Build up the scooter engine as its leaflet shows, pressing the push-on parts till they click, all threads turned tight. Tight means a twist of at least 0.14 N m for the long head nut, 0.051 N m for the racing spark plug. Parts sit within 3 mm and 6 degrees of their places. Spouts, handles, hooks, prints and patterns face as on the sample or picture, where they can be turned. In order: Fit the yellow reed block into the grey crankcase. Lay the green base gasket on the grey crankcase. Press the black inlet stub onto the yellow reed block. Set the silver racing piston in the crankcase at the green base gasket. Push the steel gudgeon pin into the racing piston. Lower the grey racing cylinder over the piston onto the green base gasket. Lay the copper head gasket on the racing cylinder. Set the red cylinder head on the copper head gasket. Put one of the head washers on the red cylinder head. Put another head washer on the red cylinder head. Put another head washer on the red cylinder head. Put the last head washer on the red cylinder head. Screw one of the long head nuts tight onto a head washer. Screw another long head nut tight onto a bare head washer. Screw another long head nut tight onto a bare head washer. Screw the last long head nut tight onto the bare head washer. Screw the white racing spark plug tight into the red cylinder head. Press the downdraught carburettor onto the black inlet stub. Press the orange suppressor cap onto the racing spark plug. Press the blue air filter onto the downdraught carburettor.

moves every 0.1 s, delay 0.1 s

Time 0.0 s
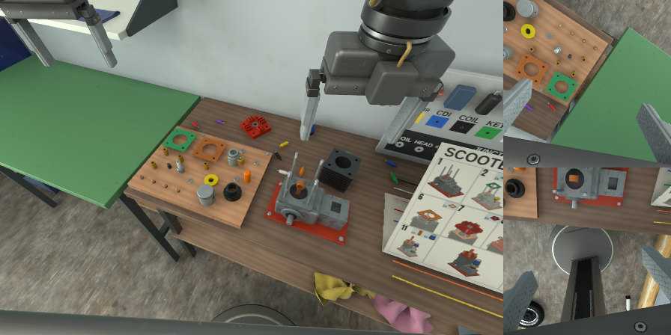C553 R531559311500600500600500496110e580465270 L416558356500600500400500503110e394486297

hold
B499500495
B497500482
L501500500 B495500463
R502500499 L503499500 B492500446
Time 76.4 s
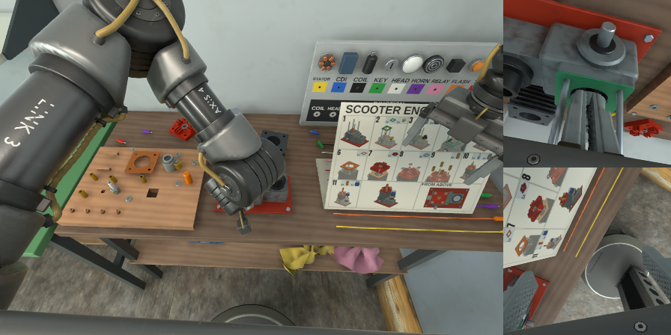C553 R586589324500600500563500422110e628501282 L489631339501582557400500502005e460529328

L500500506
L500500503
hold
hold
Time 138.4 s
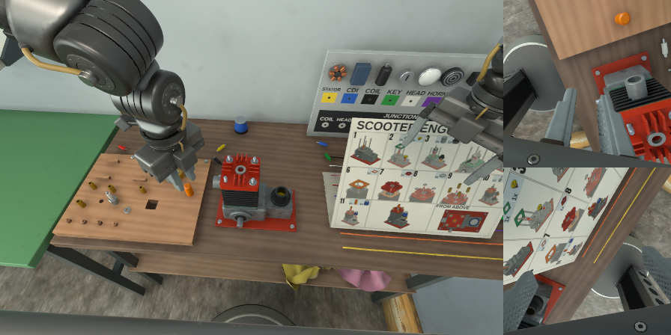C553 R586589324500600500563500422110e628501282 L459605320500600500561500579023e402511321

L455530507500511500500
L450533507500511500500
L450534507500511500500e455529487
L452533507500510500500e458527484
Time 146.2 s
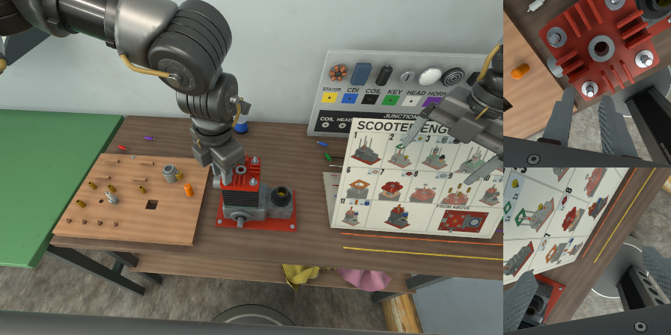C553 R586589324500600500563500422110e628501282 L479606327500600500569500427026e422514327

L463493508500487500500
L452506510499487500500
L447516511499487500500
L448519511500487500500e452515491
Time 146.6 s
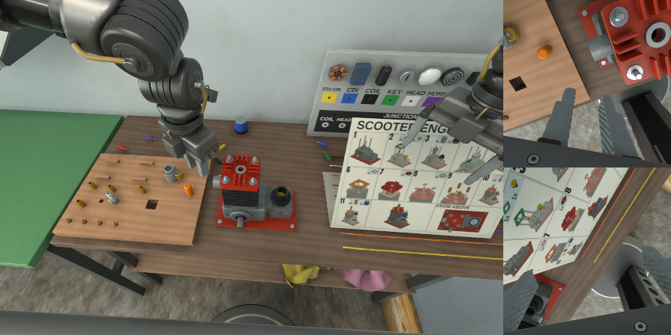C553 R586588324500600500563500422110e628501282 L462606331500600500580500441026e405516323

L448521511500487500500e453515488
L449521510500487500500
L449521510500487500500
L449521511501487500500
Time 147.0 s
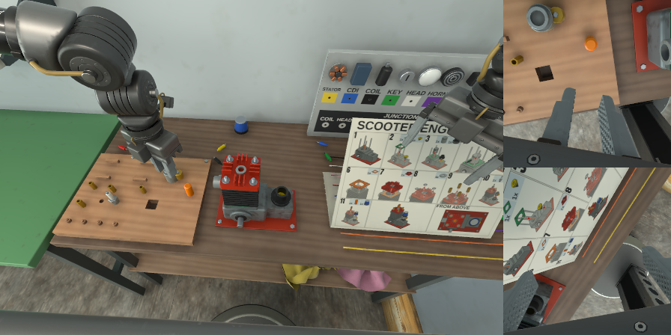C553 R586588324500600500563500422110e628501282 L441615335501600499590499457026e386523318

L449521512501487501500
L448522511500487501500
L449521511500487500500e469516480
L449521510500487500500e471514479
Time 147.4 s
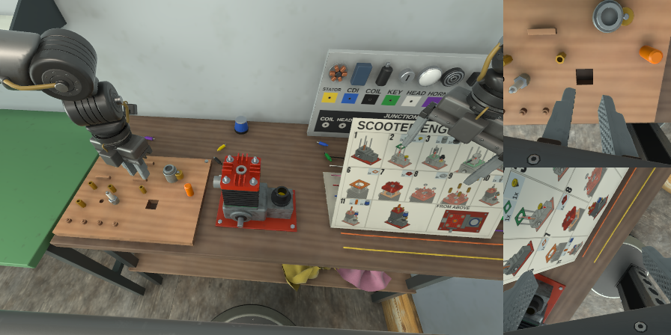C553 R586588324500600500563500422110e628501282 L420624339501600500596499474026e372531310

L449521511500487500500
L450522510500488501500
L454524510501488501500
L459527508501487501500
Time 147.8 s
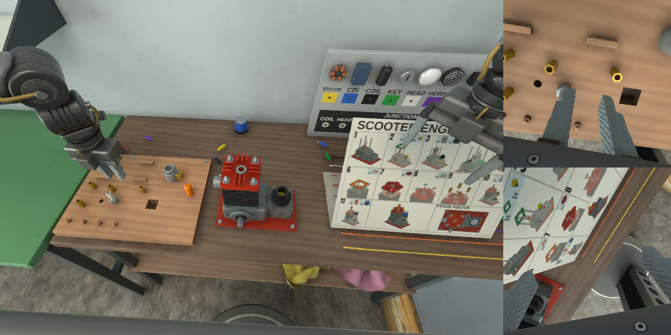C553 R586588324500600500563500422110e628501282 L400633343500600499600500491026e363538303

L472525506501487500500
L485520503500488500500
L495511502500492500500
hold
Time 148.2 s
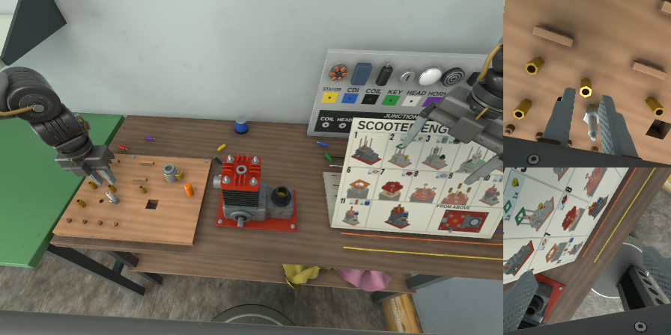C553 R586588324500600500563500422110e629501282 L392641345500600499600500507026e361543301

L501500500
hold
hold
L500508500500498500500
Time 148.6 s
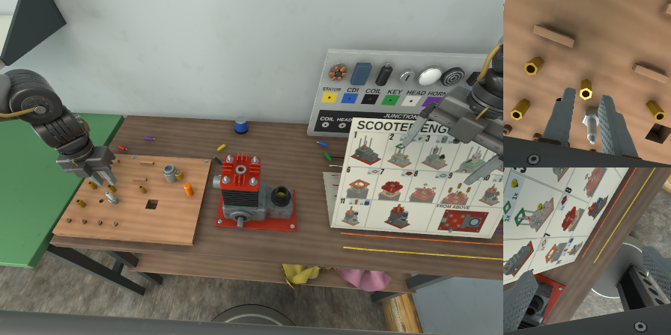C553 R586588324500600500563500422110e628501282 L392641345500600500600500508026e361543301

L500515499500496500500
L500518499500496500500
L500514499500497500500
L500508499
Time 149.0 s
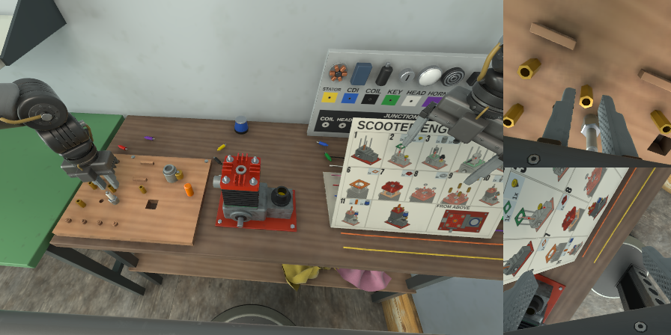C553 R586588324500600500563500422110e628501282 L392648344500600500599500512026e361547302

hold
L500500500
L500500500501500500474
hold
L500500500500500500500
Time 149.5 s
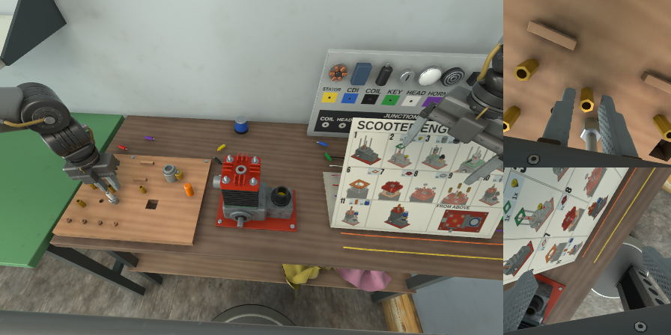C553 R586588324500600500563500422110e628501282 L392648344500600500599500513020e361547302

hold
hold
hold
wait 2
L502490500500495500500e502491501
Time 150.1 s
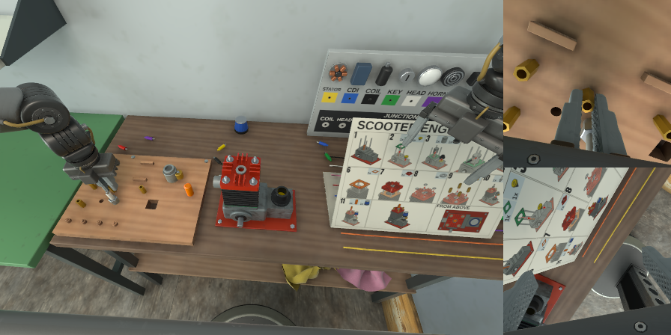C553 R586588324500600500563500422110e628501282 L392648345500600500599500513012e361547302

L507479500500490500500e501487500
L519472500500485500500e504485503
L532471499500482500500
L540474498500480500500
